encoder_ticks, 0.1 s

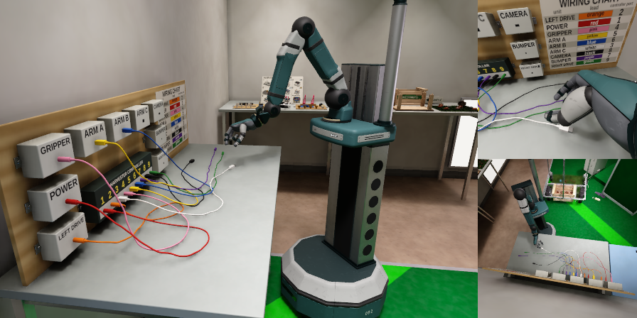R joints 14 26 139 -41 60, 556 -82 122, 60 39 -70, 54 -84 0, 18, tips 15 24 124, 15 70 125, 7 43 74. Torso joints 635. Base. Camera 1091 1178 491, -39 -87 -31, -91 42 -1
2202,2339,3631,1581,2727,18,15,24,124,15,70,125,7,43,74,635,0,0,2048

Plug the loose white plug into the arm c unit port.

2201,2340,3631,1581,2728,18,15,23,124,15,70,125,6,44,74,635,-5,0,2025
